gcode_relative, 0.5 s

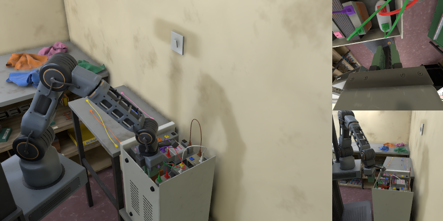R 274 -356 120, 6 -2 -100, -35 -94 -1, 18. Camera -424 -899 968, 69 47 -55, 57 -82 1

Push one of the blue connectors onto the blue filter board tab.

G91 G1 X15.7 Y17.3 Z125.1 A-8.5 B5.1 C13.6 S17.8
